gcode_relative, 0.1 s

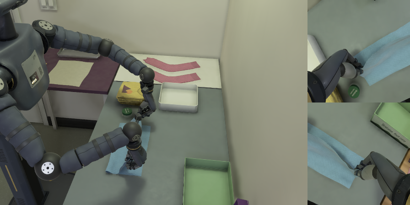R 521 -129 76, -59 16 -79, 80 5 -59, 0, tips 15 40 125, 21 51 126, 4 49 126, -13 47 122, -27 49 110. L 525 159 79, -59 -16 -79, -81 5 59, 0, tips 14 -37 125, 21 -48 125, 4 -47 126, -13 -47 122, -27 -49 109. Base. Camera 718 -981 1042, -9 79 -60, 99 12 1

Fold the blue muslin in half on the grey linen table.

T1 G91 G1 X-6.9 Y-0.3 Z6.5 A0.1 B-1.7 C0.2 S0.0
T2 G91 G1 X-6.3 Y0.3 Z7.3 A0.0 B-1.6 C0.0 S0.4
